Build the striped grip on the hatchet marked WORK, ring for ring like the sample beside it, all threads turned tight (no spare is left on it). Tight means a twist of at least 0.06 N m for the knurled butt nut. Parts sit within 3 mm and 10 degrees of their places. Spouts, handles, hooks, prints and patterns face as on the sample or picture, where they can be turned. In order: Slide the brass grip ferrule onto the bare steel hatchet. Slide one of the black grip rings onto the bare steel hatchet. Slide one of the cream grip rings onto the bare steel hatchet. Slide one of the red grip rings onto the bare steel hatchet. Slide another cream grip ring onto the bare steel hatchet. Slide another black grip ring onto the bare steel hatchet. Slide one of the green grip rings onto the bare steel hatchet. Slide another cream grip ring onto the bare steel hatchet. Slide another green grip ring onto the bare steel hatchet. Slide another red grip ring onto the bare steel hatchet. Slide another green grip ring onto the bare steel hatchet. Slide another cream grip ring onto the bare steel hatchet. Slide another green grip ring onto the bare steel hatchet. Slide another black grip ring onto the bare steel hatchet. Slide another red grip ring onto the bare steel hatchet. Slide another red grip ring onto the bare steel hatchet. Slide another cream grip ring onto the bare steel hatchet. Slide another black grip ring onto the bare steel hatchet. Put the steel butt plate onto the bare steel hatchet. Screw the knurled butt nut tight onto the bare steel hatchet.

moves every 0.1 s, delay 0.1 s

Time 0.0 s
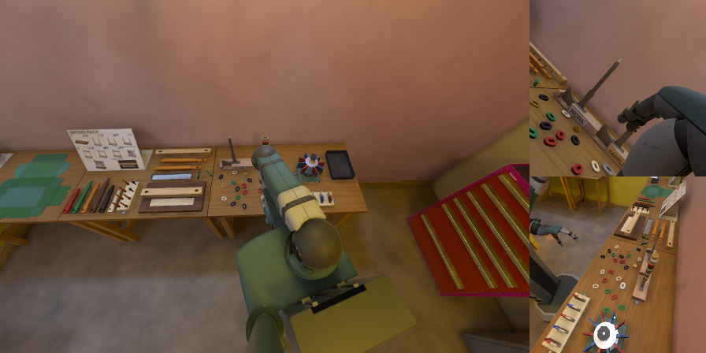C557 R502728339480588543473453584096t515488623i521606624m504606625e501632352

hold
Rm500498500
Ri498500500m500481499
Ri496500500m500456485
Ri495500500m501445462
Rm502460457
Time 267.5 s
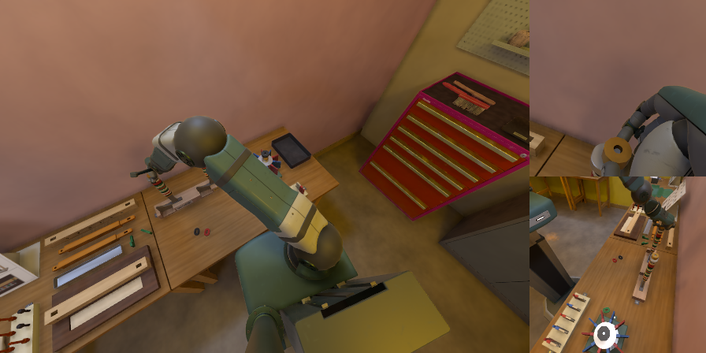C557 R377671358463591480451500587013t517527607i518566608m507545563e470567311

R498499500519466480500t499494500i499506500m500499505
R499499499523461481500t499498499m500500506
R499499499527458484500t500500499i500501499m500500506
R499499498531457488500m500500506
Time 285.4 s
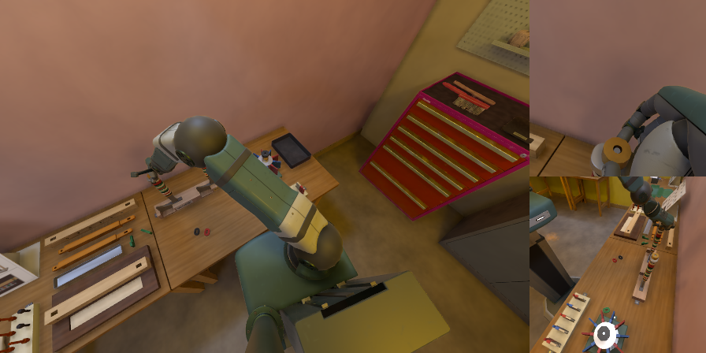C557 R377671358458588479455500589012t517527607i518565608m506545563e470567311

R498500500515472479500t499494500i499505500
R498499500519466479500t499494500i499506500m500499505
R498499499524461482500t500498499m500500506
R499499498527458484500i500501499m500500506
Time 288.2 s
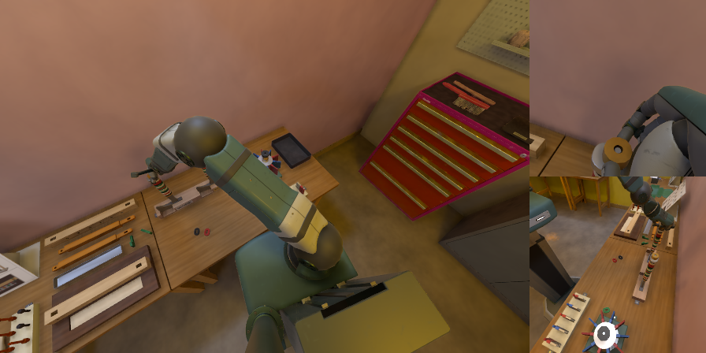C557 R377671358458588479455500589013t517527607i517566608m507544564e470567311

R499499500516472479500t499494501i499506500m500500505
R498499500520466479500t499497500i499504500m500500506
R498499499523461481500t500500499m500500506
R499499498527458484500m500500505
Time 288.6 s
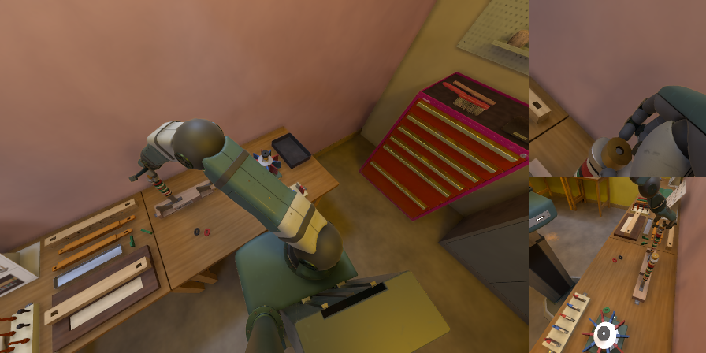C557 R378671359489599490426499567022t516521607i517572608m507544569e469568311

R499499498530457488500
R500499498533459492500t501505500i501495500m500500502
R500500498535463497500
R500500498536468501500i500495500
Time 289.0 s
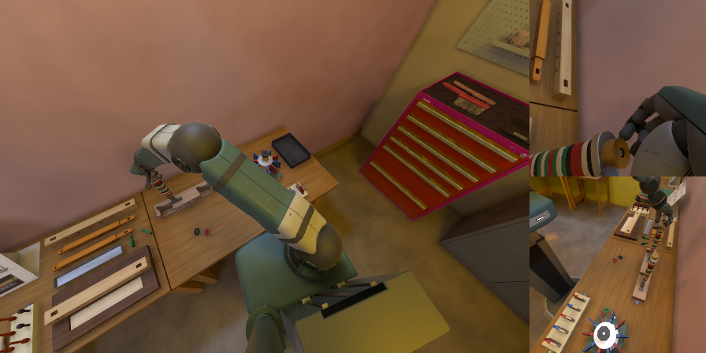C557 R378671360503595532401499511020t517522607i517571608m507544573e468568309

R501500498533475504500t500502500i501495500
R501500499529482506500t499497500i500495500
R501500500518490504500t499498499i500499499
R500501500506497501500t499501499i500498498
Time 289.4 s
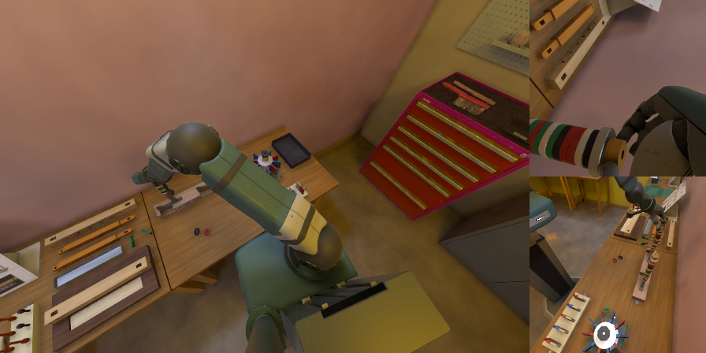C557 R377670361480569569404500473014t517525607i518565609m507544574e468566307

R500500501490506498500t500504499i501496498m500500497
R500500502477514495500t501505499i501495498
R500499502469521494500t501503499i501496499m500500497
R500499502466528496500t501504499i501494498m500500497
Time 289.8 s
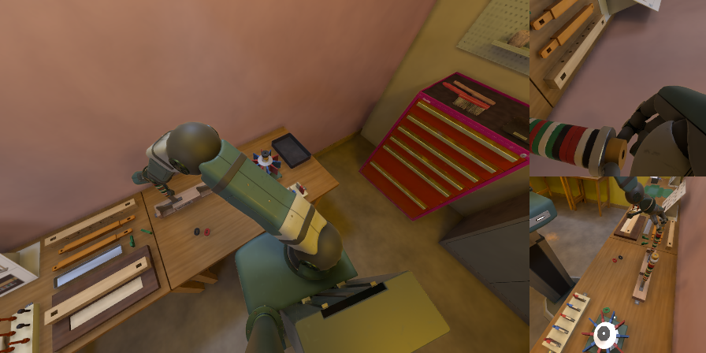C557 R377670361485576563402499478013t517526606i518564607m507544571e468566307

R500500502465534501500t500502499i501496499m500500497
R501500501465539505500t499500499i500497499m500500497
R501500501467542510500m500500497
R501500501470543514500t499501499i500496498
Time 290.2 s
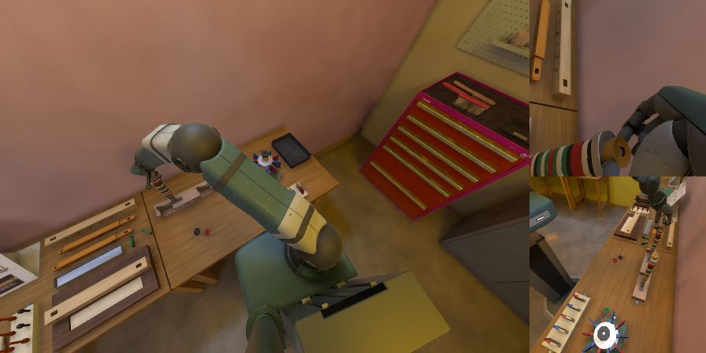C557 R378671360504598519404499526012t518527606i518565608m507544568e468569310

R502500501474541517500t500503499i501495498m500501498
R502500501478537520500m500501498
R502500500482532521500t500504499i501494498m500501498
R502501500486525519500t500503498i501495498m500500498
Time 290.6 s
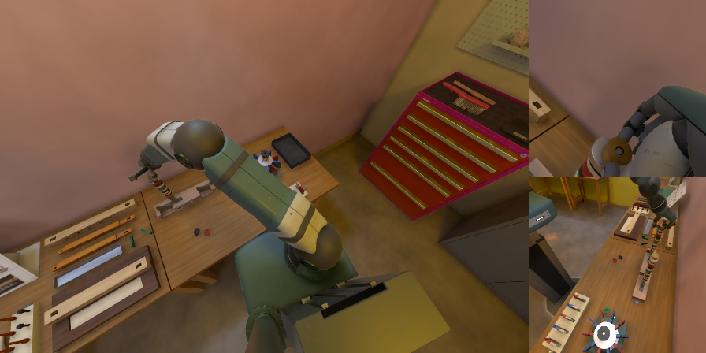C557 R378671358480597484435499576013t517527607i518565608m507545565e469568311

R501501500492514512500i501494498
R500500500t500504498m500500499
Rt500503498
R500500500500500500500t500502498i501495498
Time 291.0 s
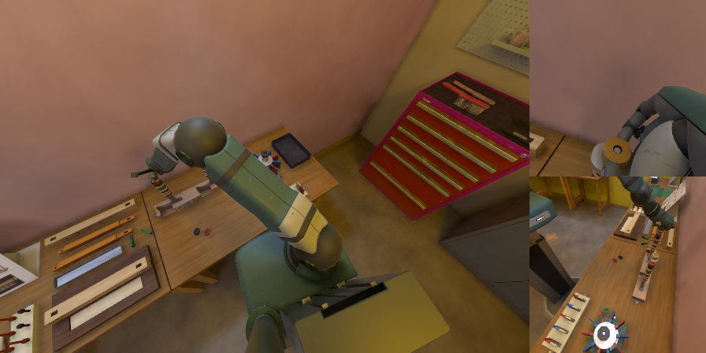C557 R377671358458588479455500589013t517527607i518565608m507545563e470567311

Rt500500499i500497499m500500501
hold
Ri500499500
Rt500499500i500502500m500500499
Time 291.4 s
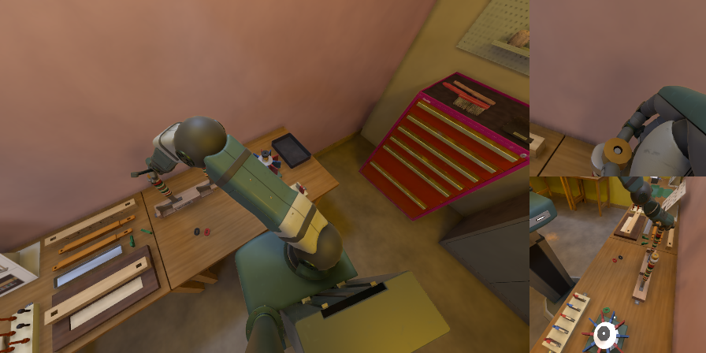C557 R377671358458588479455500589014t517526607i517565608m507545564e470567311

R499500500505492493500t500497500i500504500m500500499
R499499500510481484500t499495500i499506500m500500501
R498499499516472480500m500499505
R498499499519466479500t500499500m500498507
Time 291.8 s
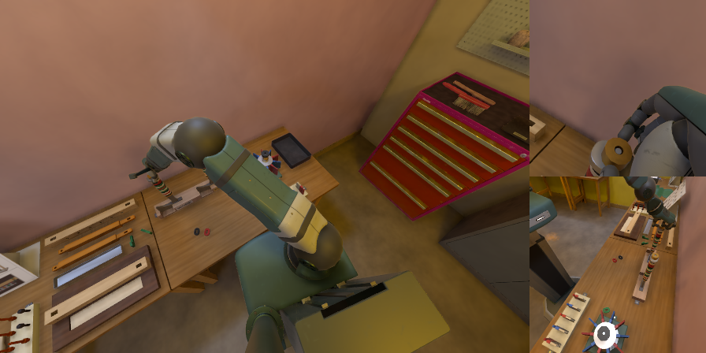C557 R378671359475595482440499580020t517522607i517570608m507545564e470567311

R499499499522463481500m500499507
R499499499523463485500i500500499m500500506
R499499499523466490500
R499499499520472493500t501505500i501495500m500500503
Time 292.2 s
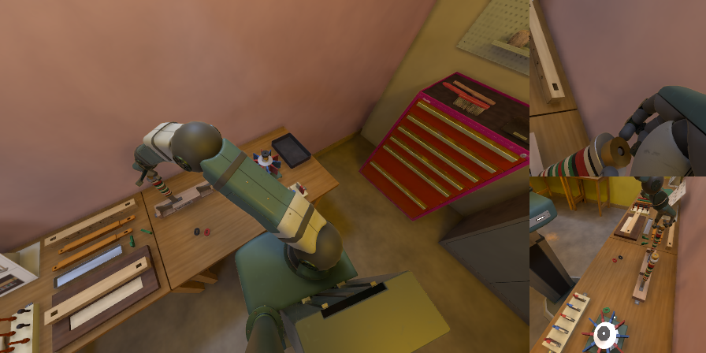C557 R378671359503600509408500538020t517522607i517571608m507543573e468569311

R500500499513482496500
R500500500506492498500i500495500
R500500500t499498500i500495500
R500500500498502501500i500499500
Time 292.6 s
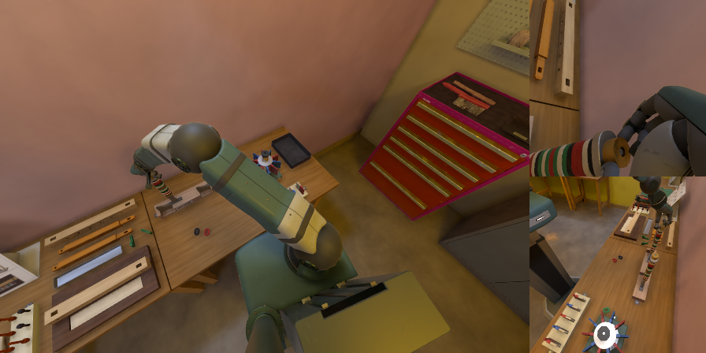C557 R378671360505596526401500517014t517526607i517566608m507543575e468569309

R501500500491512503500t500501499i501498499m500500499
R501500501483523505500t500504499i501496498m500500497
R501500502478531509500t501505498i501495497
R501500501477536512500m500500497
